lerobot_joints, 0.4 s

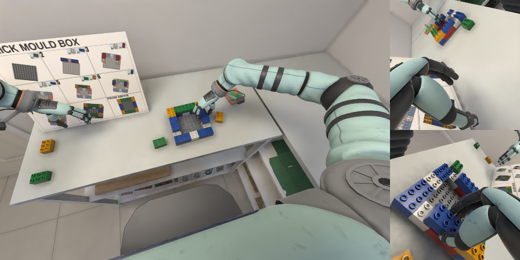R joints 61 63 -64 100 127 -66 -38, 454 -164 44, -3 1 -100, -5 100 1, 25, tips 13 20 104, 20 58 105, 6 58 104. L joints 60 73 -57 85 144 -79 -51, 501 301 87, 0 0 -100, -4 100 0, 62, tips 13 -2 104, 20 -77 105, 6 -77 105. Torso joints 224. Base. Head -15 53. Camera 137 -19 530, 46 -16 -87, -26 -96 4
{"right_j1.pos": 61.5, "right_j2.pos": 63.0, "right_j3.pos": -63.8, "right_j4.pos": 99.6, "right_j5.pos": 126.7, "right_j6.pos": -65.5, "right_j7.pos": -38.5, "right_grip.pos": 31, "right_thumb_x.pos": 13.3, "right_thumb_y.pos": 20.4, "right_thumb_z.pos": 104.0, "right_index_x.pos": 19.9, "right_index_y.pos": 58.2, "right_index_z.pos": 105.0, "right_middle_x.pos": 5.6, "right_middle_y.pos": 58.5, "right_middle_z.pos": 104.3, "left_j1.pos": 59.6, "left_j2.pos": 73.2, "left_j3.pos": -56.6, "left_j4.pos": 85.1, "left_j5.pos": 143.5, "left_j6.pos": -79.2, "left_j7.pos": -51.5, "left_grip.pos": 77, "left_thumb_x.pos": 12.7, "left_thumb_y.pos": -2.0, "left_thumb_z.pos": 104.3, "left_index_x.pos": 19.8, "left_index_y.pos": -76.7, "left_index_z.pos": 105.2, "left_middle_x.pos": 5.5, "left_middle_y.pos": -76.8, "left_middle_z.pos": 105.1, "t1.pos": 224.3, "forward.pos": 0.0, "left.pos": 0.0, "turn_left.pos": 0.0, "pan.pos": -15.5, "tilt.pos": 52.6}

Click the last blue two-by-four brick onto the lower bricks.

{"right_j1.pos": 60.2, "right_j2.pos": 61.7, "right_j3.pos": -64.1, "right_j4.pos": 98.0, "right_j5.pos": 125.8, "right_j6.pos": -65.0, "right_j7.pos": -39.9, "right_grip.pos": 13, "right_thumb_x.pos": 16.1, "right_thumb_y.pos": 49.5, "right_thumb_z.pos": 93.0, "right_index_x.pos": 18.0, "right_index_y.pos": 42.2, "right_index_z.pos": 100.1, "right_middle_x.pos": 4.9, "right_middle_y.pos": 45.9, "right_middle_z.pos": 99.8, "left_j1.pos": 59.8, "left_j2.pos": 72.9, "left_j3.pos": -56.7, "left_j4.pos": 84.7, "left_j5.pos": 143.6, "left_j6.pos": -79.5, "left_j7.pos": -51.4, "left_grip.pos": 77, "left_thumb_x.pos": 12.4, "left_thumb_y.pos": -2.1, "left_thumb_z.pos": 104.1, "left_index_x.pos": 19.8, "left_index_y.pos": -76.9, "left_index_z.pos": 105.2, "left_middle_x.pos": 5.5, "left_middle_y.pos": -77.1, "left_middle_z.pos": 104.8, "t1.pos": 223.5, "forward.pos": 0.0, "left.pos": 0.0, "turn_left.pos": 0.0, "pan.pos": -15.5, "tilt.pos": 52.6}
